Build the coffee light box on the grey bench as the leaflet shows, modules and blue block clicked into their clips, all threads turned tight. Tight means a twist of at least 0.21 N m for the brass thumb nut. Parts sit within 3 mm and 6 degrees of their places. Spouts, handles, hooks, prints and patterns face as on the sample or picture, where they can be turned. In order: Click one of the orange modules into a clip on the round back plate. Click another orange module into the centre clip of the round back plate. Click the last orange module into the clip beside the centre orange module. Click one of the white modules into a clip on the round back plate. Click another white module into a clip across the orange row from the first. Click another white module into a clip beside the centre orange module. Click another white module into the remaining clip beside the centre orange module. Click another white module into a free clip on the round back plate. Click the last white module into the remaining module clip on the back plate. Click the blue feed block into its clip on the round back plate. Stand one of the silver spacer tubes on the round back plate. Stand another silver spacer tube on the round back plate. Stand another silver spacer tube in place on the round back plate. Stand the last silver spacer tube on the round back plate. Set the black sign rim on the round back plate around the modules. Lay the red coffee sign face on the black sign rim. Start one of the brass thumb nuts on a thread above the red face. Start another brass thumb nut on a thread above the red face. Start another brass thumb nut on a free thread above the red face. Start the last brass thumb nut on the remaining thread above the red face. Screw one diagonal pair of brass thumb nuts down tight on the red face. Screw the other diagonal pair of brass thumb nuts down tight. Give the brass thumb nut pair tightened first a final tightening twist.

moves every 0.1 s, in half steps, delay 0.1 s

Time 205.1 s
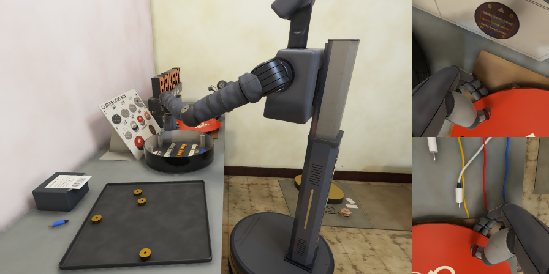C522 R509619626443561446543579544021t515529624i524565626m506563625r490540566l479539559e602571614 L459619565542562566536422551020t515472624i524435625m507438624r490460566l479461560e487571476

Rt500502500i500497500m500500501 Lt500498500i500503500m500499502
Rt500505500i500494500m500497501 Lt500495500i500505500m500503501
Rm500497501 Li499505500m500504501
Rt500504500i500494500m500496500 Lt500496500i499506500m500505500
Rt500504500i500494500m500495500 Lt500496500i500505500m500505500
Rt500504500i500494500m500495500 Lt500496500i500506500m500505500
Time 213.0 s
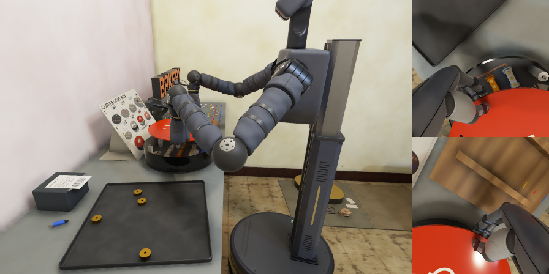C522 R477596546486561422510579560002t514538623i524555626m506555625r490543556l478542551e552569603 L471596468497562578499422562002t515463624i524445626m507446626r490457556l478458551e518572388

R487504452500498500500 L489504450
R492510465 L492510465
R495516481500500500500 L493516479
R499522492 L497522490
R500520497 L501520496
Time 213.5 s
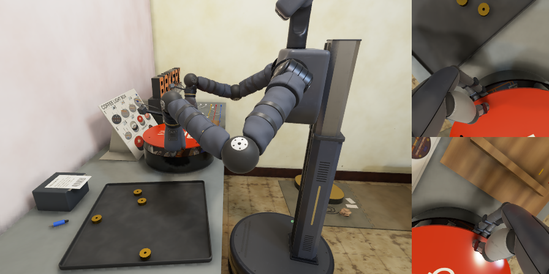C522 R474599535487561422510579560002t514538623i524555626m506555625r490543556l478542551e545571595 L469599458497562578499422562002t515463624i524445626m507446626r490457556l478458551e523568380

R500516500 L501516498
R502508501
R502502501 L502502501
hold
hold
R502502501501500498500 L502502501500500497500
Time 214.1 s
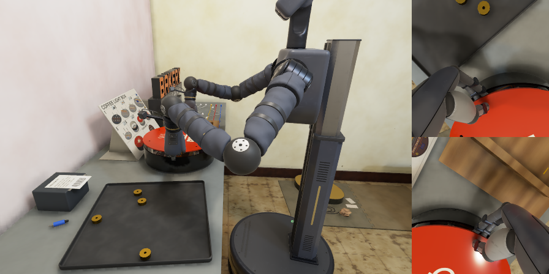C522 R474602535486561422510580560002t514538623i524555626m506555625r490543556l478542551e546573595 L469602458497562578499422562002t515463624i524445626m507446626r490457556l478458551e525569380

R502504501t501511497m500493496 L502504501
R500506500e498494503 L500506500
R500506500 L500506500
R502504501 L502504501
R503504500498500499500t501509497i499494498m499495497 L503502500
